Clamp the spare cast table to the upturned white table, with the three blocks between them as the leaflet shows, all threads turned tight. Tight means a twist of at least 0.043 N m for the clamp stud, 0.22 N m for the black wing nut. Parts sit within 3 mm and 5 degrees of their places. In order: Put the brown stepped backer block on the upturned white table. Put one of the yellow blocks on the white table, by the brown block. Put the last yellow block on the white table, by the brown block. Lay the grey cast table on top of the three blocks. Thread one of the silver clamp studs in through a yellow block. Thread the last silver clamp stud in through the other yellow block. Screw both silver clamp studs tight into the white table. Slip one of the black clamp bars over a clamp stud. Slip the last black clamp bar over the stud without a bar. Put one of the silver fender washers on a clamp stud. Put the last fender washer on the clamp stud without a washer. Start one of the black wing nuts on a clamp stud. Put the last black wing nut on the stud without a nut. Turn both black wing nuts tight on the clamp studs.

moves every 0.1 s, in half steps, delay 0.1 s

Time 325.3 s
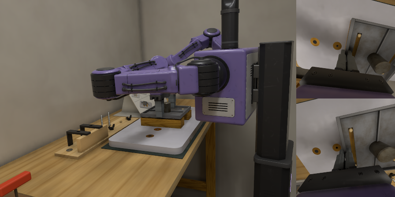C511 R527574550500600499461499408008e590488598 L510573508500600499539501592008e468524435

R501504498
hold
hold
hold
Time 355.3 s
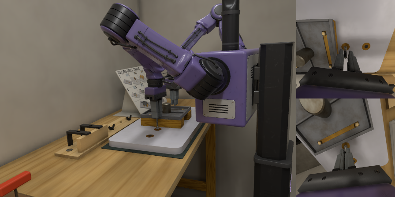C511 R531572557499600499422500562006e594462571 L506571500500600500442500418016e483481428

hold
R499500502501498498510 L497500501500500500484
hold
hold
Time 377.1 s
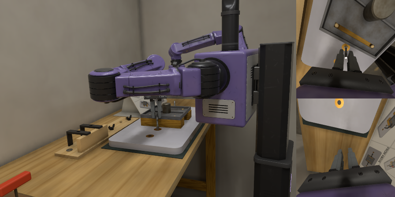C511 R541558616500600499400500501018e621486596 L506572500500600500600500491016e468523426

L500500500500344500500
L500500500500344500500e506454496
L500498500499346502500
L500498500499346502500e509448500
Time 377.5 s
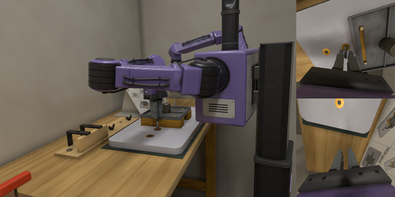C511 R541558616500600499400500501018e621486596 L506572500500600500568500574016e469515425

L500498500499346502500
L500500500500344500500e512452499
L498500499500344500500
L498500499500344500500e513454499
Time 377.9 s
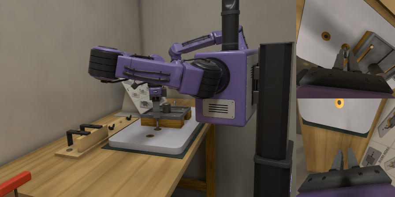C511 R541558616500600499400500501018e621486596 L506572500500600500494500600016e471507425

L500498500500344500500
L500498500500344500500e517450501
L500498500500344500500
L500500500500344500500e522448505
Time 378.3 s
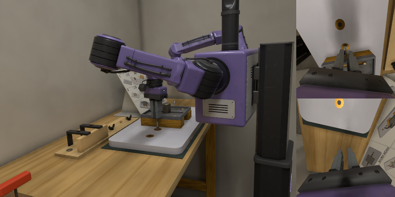C511 R541558616500600499400500501018e621486596 L506572500500600500424500565016e473500425

L500500500500346500500
L501500498500346500500e527446508
L501498498500346500500
L501498498500344500500e533444510
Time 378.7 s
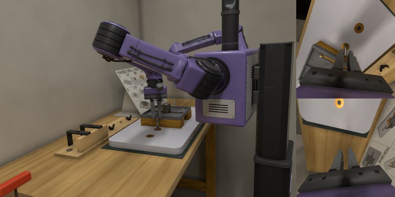C511 R541558616500600499400500501018e621486596 L506572500500600500401500490016e476491426

L500498500500352500500
L500500500500388500500
hold
L500500500500470500500
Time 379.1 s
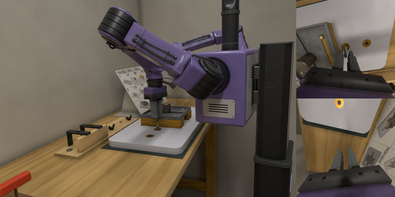C511 R541558616500600499400500501018e621486596 L506572500500600500435500424016e481483428

hold
hold
hold
L500500500500500500484
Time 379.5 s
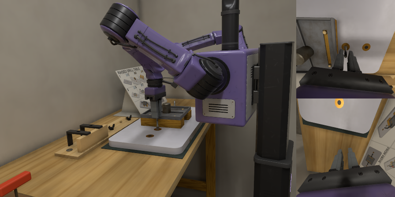C511 R541558616500600499400500501018e621486596 L506572500500600500446500416016e483481428

hold
hold
hold
L498500499500508500500
L500500500500546500500e485524495
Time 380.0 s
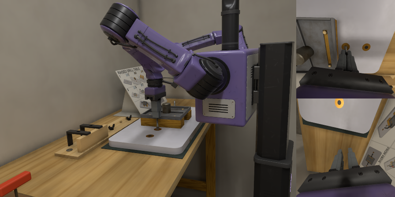C511 R541558616500600499400500501018e621486596 L506572500500600500446500416006e483481428

L500500500500588500500
L500500500500626500500e466556489
L498500499500644500500
L498500499500652500500e466562489
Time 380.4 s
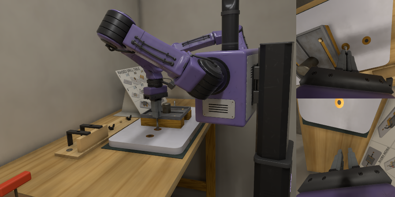C511 R541558616500600499400500501018e621486596 L506572500500600500416500446006e480485427

L498500499500654500500
L498500499500654500500e473560492
L498500499500656500500
L498500499500656500500e476558494
